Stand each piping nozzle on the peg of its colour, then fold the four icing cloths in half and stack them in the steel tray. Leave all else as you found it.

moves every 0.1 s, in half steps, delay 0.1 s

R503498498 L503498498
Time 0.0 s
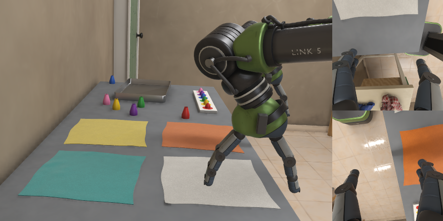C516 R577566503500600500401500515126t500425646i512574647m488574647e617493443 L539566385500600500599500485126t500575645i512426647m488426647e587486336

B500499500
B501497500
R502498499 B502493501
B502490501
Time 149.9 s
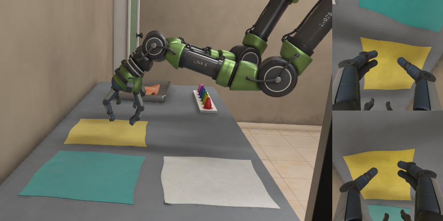C516 R465576543490599500599510499044t500469646i512530647m488530647e572534565 L467576494490600500401490491044t500531645i512470646m488470647e574533476

R458540502501502482500 L456540500501500484500
R468544503500500488500 L468546501500500488500
R480548501 L478548501
R490546502 L488546500
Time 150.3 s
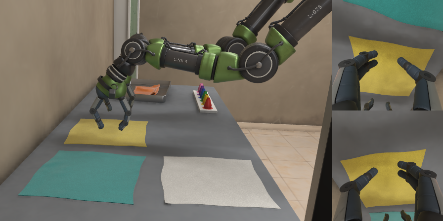C516 R458582543501600500600499498044t500469646i512530647m488530647e560526563 L459582494501600500400501491044t500531645i512470646m488470647e562524478

R496540502 L496540500
R498530500 L500530500
R500520500 L502520500
R502512500 L502512500
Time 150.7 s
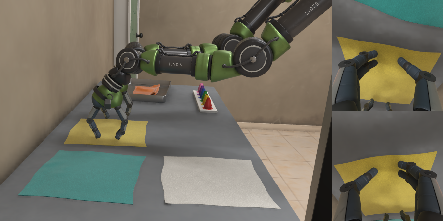C516 R456589544502600500600498499044t500469646i512530647m488530647e557524563 L458589494502600500400502491044t500531645i512470646m488470647e559522478

hold
hold
hold
hold
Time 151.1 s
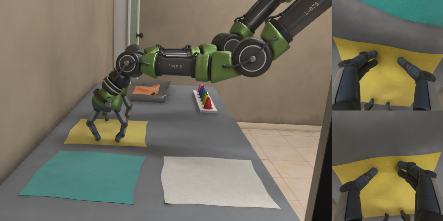C516 R456591544501600500600499498044t500469646i512530647m488530647e557524562 L457591494502600500400502491044t500531645i512470646m488470647e558522479

hold
hold
R504496500
L504496498
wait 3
L502498500
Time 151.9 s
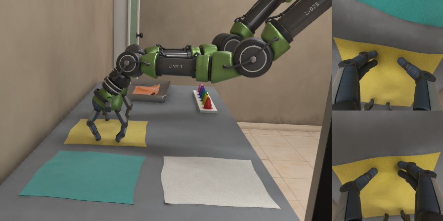C516 R456591544501600500600499499044t500469646i512530647m488530647e557524563 L458591494502600500400502491044t500531645i512470646m488470647e559522478

hold
R502500500 L502500500
R502502500 L502502500
R502504500 L502504500
R502506500 L502506500
R502508500 L502506500
R504508500 L504508500
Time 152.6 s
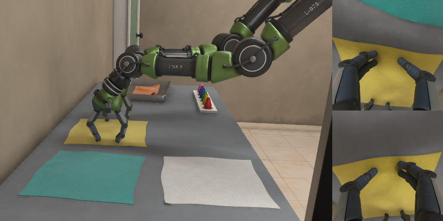C516 R456591544501600500600499498044t500469646i512530647m488530647e557524563 L457591494502600500400502491044t500531645i512470646m488470647e558522478

R504510500 L504508500
R504508500 Lt500501500
hold
Rt500500499
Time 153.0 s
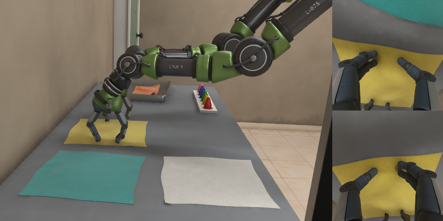C516 R456591544501600500600499499044t500469646i512530647m488530647e557524562 L458592494501600500400501491043t500531645i512470646m488470647e558521479

Rt500504499i500498500m500497499 Lt500497500i500502500m500503500
R504506500t500511497i500492498m500492498 Lt500489497i500509498m500509498
Rt500518495i500487497m500486497 Lt500481494i500515496m500516496
R502504500t500520494i500483496m500484496 Lt500479493i500517496m500517495
Rt500518493i500480495m500484495 Lt500481493i500519495m500517495
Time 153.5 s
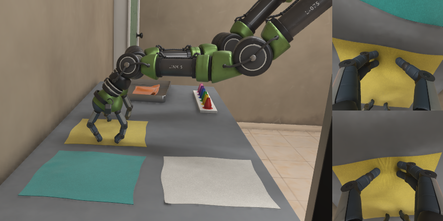C516 R456592544502600500600498498031t500478643i512528645m488524645e557523562 L458592494501600500400501491030t500522643i512473645m488476645e558521479

Rt500510497i500485497m500490498 Lt500511505i500497503m500493503
R502502500t500504500i500493499m500495500 Lt500514507i500493504m500491504
Rt500497504i500499502m500500502 L504500498i500490505m500490504
R504504502t500495505i500501503m500503503 L506506498i500491504m500493503
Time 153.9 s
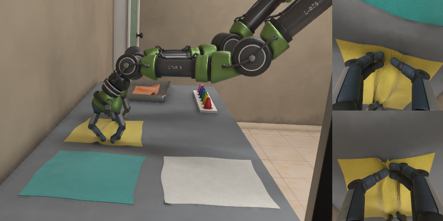C516 R456592543502600500600498498000t500494638i512512642m488510642e557524562 L457592494502600500400502491016t500516643i512484644m488484644e558521479

Rt500495504i500502503 Lt500508503i500491504
Rt500496502i500503502m500503502 Lt500508503i500490504m500494503
Rt500498501i500503502m500503502 L504506500t500509503i500489503
Rt500497502 Lt500502501i500498501m500499501
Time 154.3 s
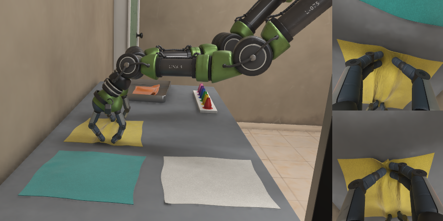C516 R456592543501600500600499498006t500488643i512511644m488511644e557523562 L457592494501600500400501491019t500518644i512482646m488481646e558521479

R502508500t500495502i500505502m500505502 Lt500498500i500502500m500502500
Rt500492502i500507502m500507502 Lt500497499
R504506500t500491502i500508502m500508502 Lt500498500
Rt500490502i500509502m500509502 L502506500
Rt500491503i500509503m500509503 Lt500504502i500498501m500498501
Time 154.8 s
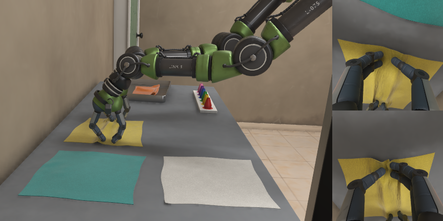C516 R456592543501600500600499498010t500486644i512514645m488513645e556523562 L458592494502600500400502491017t500516644i512483646m488482646e558521479

Rt500499501i500502501m500502501 Lt500501500i500500501m500501500
Rt500504499i500497500m500497500 Lt500496499i500504499m500504499
Rt500509497i500493498m500493498 Lt500492497i500507498m500507498
Rt500510496i500493498m500492498 Lt500492497
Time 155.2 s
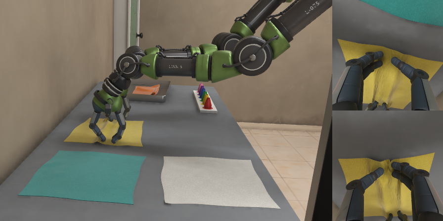C516 R456592543501600500600499498014t500484644i512516645m488516645e557523562 L458592494502600500400502491015t500515644i512483646m488483646e558521479

Rt500513494i500489496m500489496 L500504500t500488495i500512497m500511497
R498504502t500512495i500489497m500488496 Lt500488494i500514495m500511496
Rt500516492i500485494m500483493 Lt500483491i500519493m500515494
Ri500484494 Lt500510506i500496503m500495503
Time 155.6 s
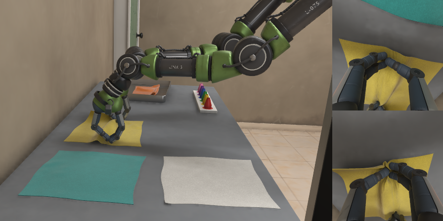C516 R456592543502600500600498498000t500495640i512511644m488508643e557524562 L458593494502600500400502491000t500502639i512493643m488494643e558521479

R502504502t500512494i500485494m500488495 L502500500t500507505i500496503m500497503
Rt500510495i500486495m500489496 L504504500t500498500i500503499m500504499
Rt500515492i500483493m500486494 Lt500502503i500499503m500500503
Rt500516491i500483493m500485493 Lt500502503
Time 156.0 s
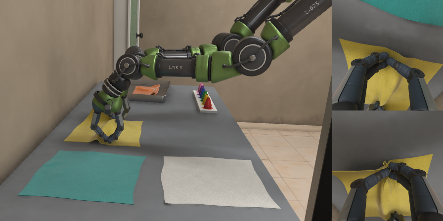C516 R456592543501600500600499498000t500496640i512510644m488507643e557524562 L458592494502600500400502491000t500505642i512494643m488494644e558521479

Rt500517490i500482492m500484493 Lt500502503i500498503m500499503
Lt500499502i500501502m500502502
R500506500 Lt500498501i500502501m500503501
Lt500497501
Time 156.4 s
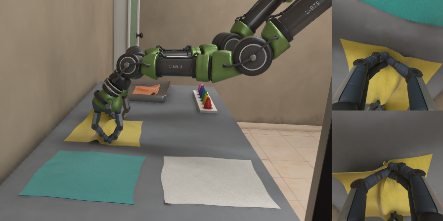C516 R457592543501600500600499498000t500495640i512509644m488506644e557524562 L458592494501600500400501491000t500506645i512495646m488495646e558521479

L502508498t500495500i500504500m500499500
hold
L504508500t500497499m500502499
L504508500t500488493i500510495m500511495
L504506500t500478486i500518491m500520491
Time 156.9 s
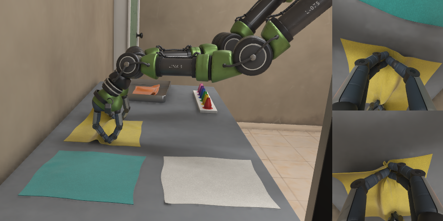C516 R457592543501600500600499498000t500495640i512509644m488506644e557523562 L457592494501600500400501491000t500504646i512495647m488494647e558521479

Lt500472480i500523487m500524487
hold
Lt500476483
Lt500479485m500519489
R500504502
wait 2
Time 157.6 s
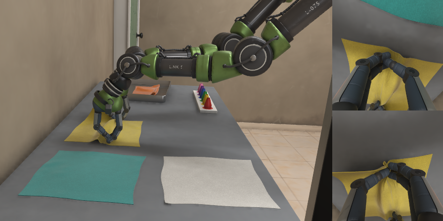C516 R456592543501600500600499498000t500495640i512509644m488506644e557523562 L458592494502600500400502491000t500498642i512498645m488500645e558521479

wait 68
R500500500
hold
hold
hold
R502498500
hold
hold
Rt500518490
hold
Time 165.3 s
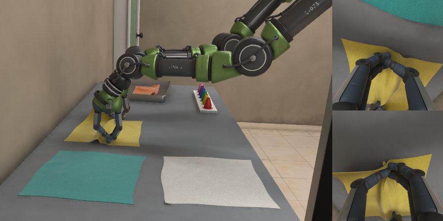C516 R456592543501600500600499498000t500496641i512509644m488506644e557524562 L458592494502600500400502491000t500498642i512498645m488500645e558521479

Rt500513493i500486494m500488494
Rt500501500i500496499m500498499 L502498498
R500502500t500489504i500507502m500509502 L502494498
R500504500t500488505i500507502m500509503 L502488498
R502506500t500482504i500513502m500514502 L502484500t500488491i500511493m500510493
Rt500487503i500510502m500508502 L502480500t500512500i500489500m500488500
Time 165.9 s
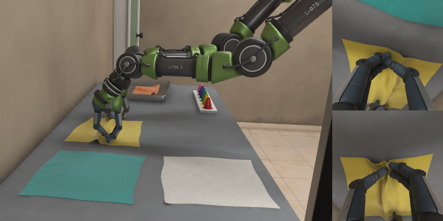C516 R456592543501600500600499499006t500488644i512511645m488512645e557524562 L458591494502600500400502491000t500498642i512499645m488500645e558522478

Rt500482503i500515502m500513502 L500480500t500533503i500471502m500472502
R504506502 L498480500t500531504i500474502
Rt500482502i500515501m500514501 L492482500t500528503i500475502m500474502
Ri500512501 L490484500t500513501
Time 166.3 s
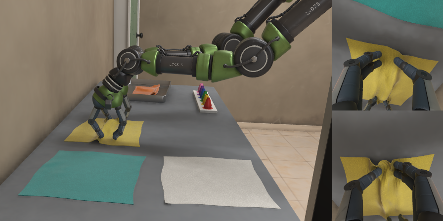C516 R456591543501600500600499499027t500478645i512522646m488521646e557524562 L458588494502600500400502491032t500526645i512476646m488477646e559522478

Rt500484501i500513501m500512500 L486486499i500493500
Rt500485500i500512500m500512500 L488490500
Rm500511500 L488492500
Rt500490500i500510500 L490494500
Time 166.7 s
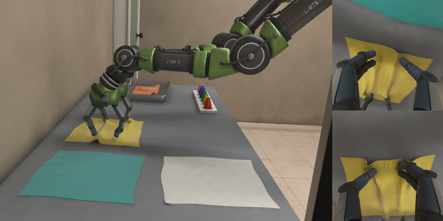C516 R456592544501600500600499499049t500466645i512531646m488532646e557524562 L455586494502600500400502491051t500535646i512466647m488466646e557520479

Rt500501500i500500501m500500501
Rt500510499i500492500m500492500
Rt500521495i500483497m500483497
Rt500526492i500478495m500478495
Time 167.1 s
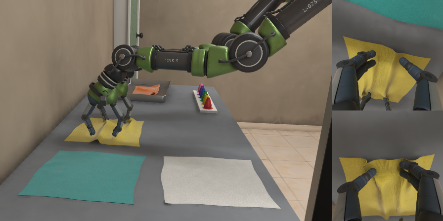C516 R456592544501600500600499499047t500469645i512533646m488533646e557524562 L454586494502600500400502491052t500535646i512466647m488466646e555519479

Rt500517495i500481496m500481496
Rt500505500i500491499m500491499
Rt500497504i500498502m500497502
Rt500494504i500502503m500499502
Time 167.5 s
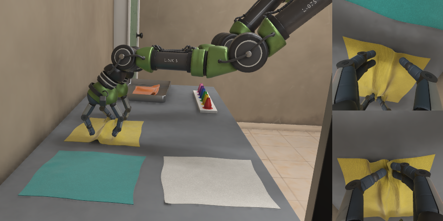C516 R456592544502600500600498499011t500488640i512514643m488517643e557524562 L454586494502600500400502491052t500535646i512466647m488466646e555519479

Rt500495503m500500502
Rm500500501
Rt500497502m500500501
Rt500496502i500503502
Rm500501501
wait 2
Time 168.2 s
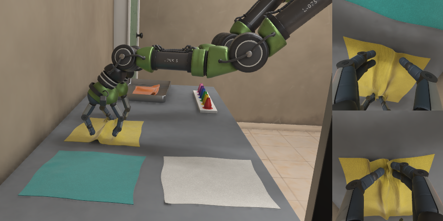C516 R456592544501600500600499499015t500484643i512515645m488517645e557524562 L454586494502600500400502491052t500535646i512466647m488466646e555519479

R506504500t500495502i500503501m500501501
Rt500490502i500509501m500506501
R510504500t500484502i500516501m500513501
R514502501t500482502i500518501m500517501
R514498501t500482501i500516501m500516501
R512494500t500484501i500513501m500513500
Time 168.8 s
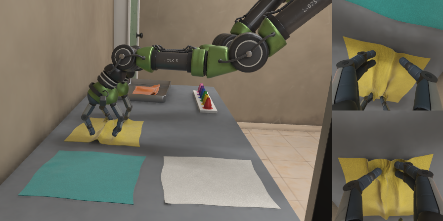C516 R457592544501600500600499498032t500476644i512526646m488526646e558524563 L454586494502600500400502491052t500535646i512466647m488466646e555519479

R508490500t500486501i500510501m500509500
R506484500t500496500i500506500m500506500
R504480500t500499500i500502500m500502500
R502478500t500507499i500495499m500495500
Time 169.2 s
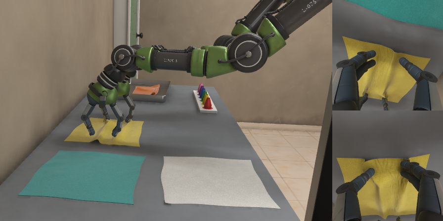C516 R458591544501600500600499499057t500462645i512537647m488537646e559526563 L454586494502600500400502491052t500535646i512466647m488466646e555519479

R498480500t500515497i500487498m500487498
R494482500t500522495i500482497m500482497
R490488500t500497501i500501501m500501501
R488492500
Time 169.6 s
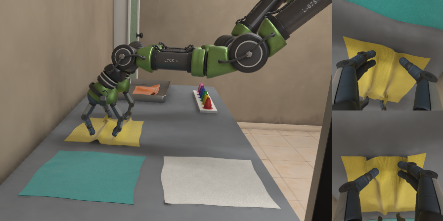C516 R458588544501600500600499499034t500475643i512527645m488527645e559525563 L454586494502600500400502491052t500535646i512466647m488466646e555519479

R486494499
R488494500
R490496500i500502500m500502500
hold
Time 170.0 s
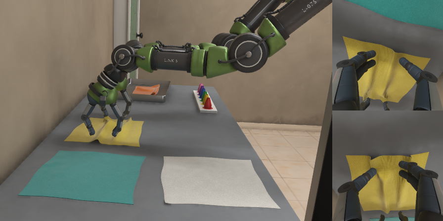C516 R455587544501600500600499499050t500466645i512533647m488533647e557524563 L454586494502600500400502491052t500535646i512466647m488466646e555519479

R498498500
hold
hold
hold
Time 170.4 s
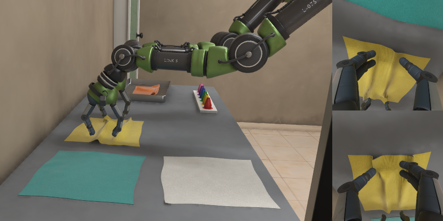C516 R454587544501600500600499498051t500465645i512534647m488534647e556523562 L454586494502600500400502491052t500535646i512466647m488466646e555519479

R504496498 L506498500
R508494498 L508496500
R514492499 L516494503500500504500
R522488499 L522492503500500506500
R528486497500500506500 L528492503500500512500
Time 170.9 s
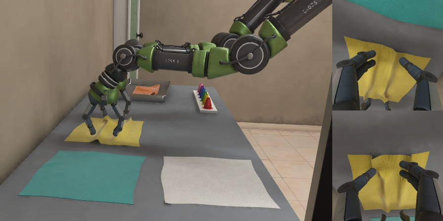C516 R455586543501600500600499498051t500465645i512534647m488534647e556523562 L455586494501600500400501491052t500535646i512466647m488466646e557520479

R532484497500500512500 L532488501499500518500
R534484497499500520500 L536490501499500524500
R536484497499502526500 L538490503499502526500
R540486498499502528500 L538492503499502528500
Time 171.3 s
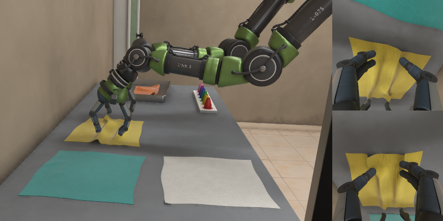C516 R460584543494600500600506498051t500465645i512534647m488534647e563529563 L460584494491600500401491491052t500535646i512466647m488466646e566528478

R540490498499500530500 L538494503499500526500
R540496498499500530500 L538496503499500526500
R540502498499500530500 L538500503499500526500
R536510497499500528500 L534506503499500524500
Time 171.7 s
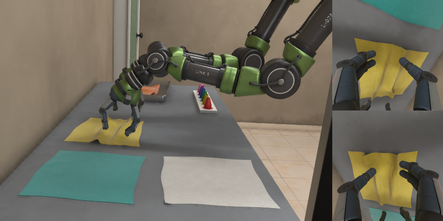C516 R465582542478598499598522498051t500465645i512534647m488534647e577536565 L465583495476597499403476492052t500535646i512466647m488466646e578535476

R530516497499500522500 L532512501499500520500
R522522497499500514500 L524516501
R512524498500500508500 L518518501
R506520500 L510516502
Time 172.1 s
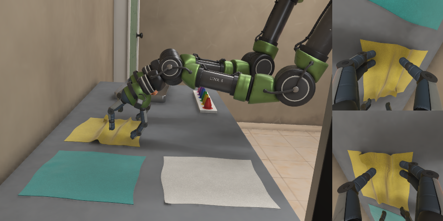C516 R470585542467594499594533498051t500465645i512534647m488534647e587541567 L469585495466594499406466492052t500535646i512466647m488466646e588540475

R504516500 L506514500500500502500
hold
hold
R502500500 L502500500
